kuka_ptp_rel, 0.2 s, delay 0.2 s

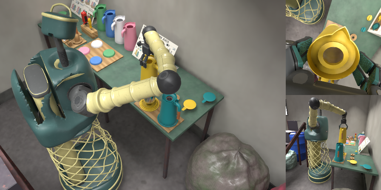R joints 127 37 72 120 -62 -80 -33, 571 -48 451, 0 1 -100, 95 33 0, 102. Torso joints 698. Base. Camera -87 -1253 1665, 30 59 -75, 89 -46 -1

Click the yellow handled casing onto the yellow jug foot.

PTP_REL {A1 -2.17, A2 -0.29, A3 -2.17, A4 1.44, A5 -3.48, A6 2.82, A7 1.38}
GRIP(91.9)
